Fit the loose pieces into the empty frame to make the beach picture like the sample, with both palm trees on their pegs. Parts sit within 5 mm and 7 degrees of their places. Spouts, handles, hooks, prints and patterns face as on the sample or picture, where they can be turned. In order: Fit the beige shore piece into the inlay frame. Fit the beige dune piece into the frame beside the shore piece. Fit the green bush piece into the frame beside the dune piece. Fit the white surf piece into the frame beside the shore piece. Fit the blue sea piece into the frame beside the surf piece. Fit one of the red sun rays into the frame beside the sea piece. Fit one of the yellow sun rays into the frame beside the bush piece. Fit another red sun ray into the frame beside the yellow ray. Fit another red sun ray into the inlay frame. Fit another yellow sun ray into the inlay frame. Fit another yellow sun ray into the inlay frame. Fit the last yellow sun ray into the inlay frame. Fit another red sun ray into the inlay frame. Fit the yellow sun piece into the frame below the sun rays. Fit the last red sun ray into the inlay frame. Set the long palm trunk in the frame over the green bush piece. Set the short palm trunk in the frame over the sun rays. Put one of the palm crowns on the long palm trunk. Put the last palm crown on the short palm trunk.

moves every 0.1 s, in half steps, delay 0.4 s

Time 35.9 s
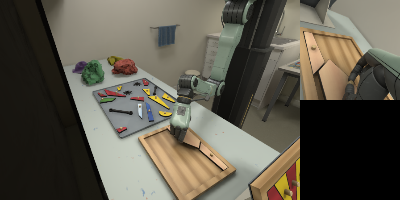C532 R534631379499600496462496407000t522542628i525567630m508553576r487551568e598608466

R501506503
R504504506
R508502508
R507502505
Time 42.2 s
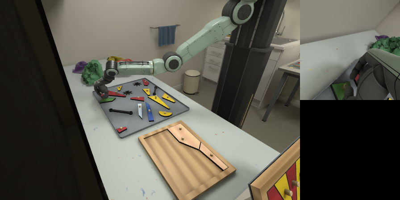C532 R417631477497600502423497564010t522536628i523577630m508552590r487548579e530568470

hold
R500502500
hold
hold
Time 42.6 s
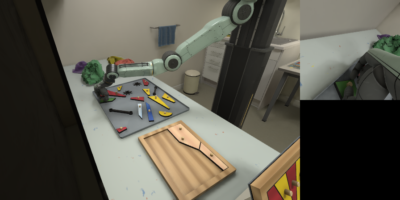C532 R416636477497600502422497563010t522536628i523577630m508552590r487548579e529568470

Rt500503500i500497500
Rt500504500i500495500
hold
Ri500495500
Rt500497500i500495500
hold
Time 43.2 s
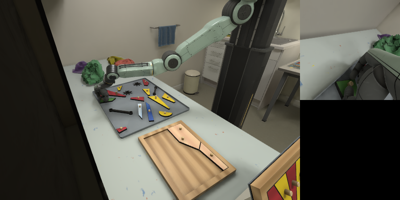C532 R416636476497600502422497563008t522537628i524576631m508552590r487548579e529567470

Ri500495500
Ri500496501
Rt500499501i500496501
Ri500501500
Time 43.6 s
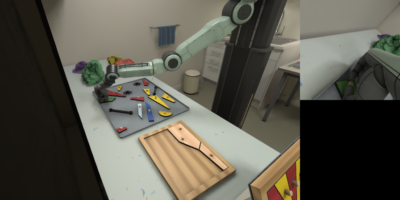C532 R416636477497600502422497563004t522538628i524570630m508552590r487548579e529567470

Rt501504499i501498498m500500498r500500499
Rt501508498i501495497m500499496r500500496
Rt501509497i501493496
Rm500500496r500500496
R500500500t501508497i502491496m500500496r500500497
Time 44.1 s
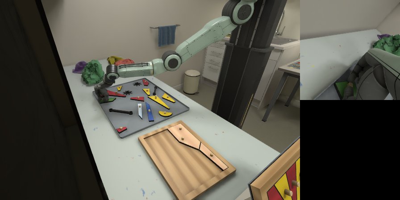C532 R416636477497600502422497563004t522536629i525565631m508552590r487548579e529567470

R500496500m500500496r500500497
R500488500t501508497m500500496r500501497
R500480500m500500496r500501497
R500472500
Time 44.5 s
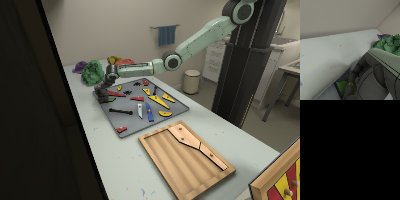C532 R416636476497600502422497563001t522539628i525565630m508552586r487548575e529567470

R500468500m500500497r500501497
R500466500
R500470500m500501498r500501498
R500478500501500498500
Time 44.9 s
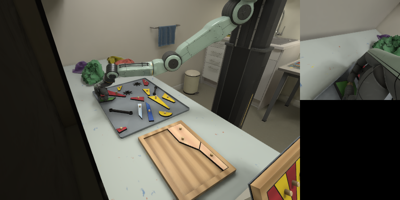C532 R416634476497600502422497563000t522539628i526564630m508552580r487549571e529568470

R500486500m500502499r500501499
R500492500
hold
hold
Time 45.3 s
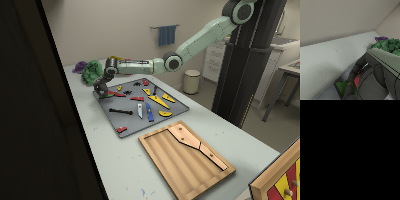C532 R416627477497600502422497563000t522539628i526564631m508552577r487550568e530569470

R513496490502504501500
R530494480504508502500
R547494470506512501500
R557494463509516499500
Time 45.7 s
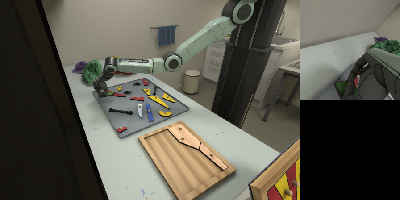C532 R416625477498600502422497563001t522539628i526564631m508554576r487551567e529568470

R560498460507518499500
R559504464504516500500
R547510472503514499500
R535518478501510498500
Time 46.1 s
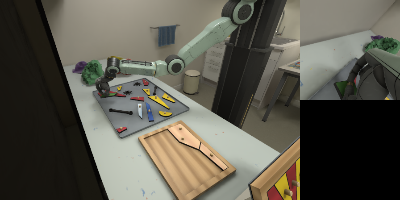C532 R422624473497600505426495567001t522539628i526564631m508554576r487551567e534574467

R521526485501506498500
R512532492
R505534498
R502532501
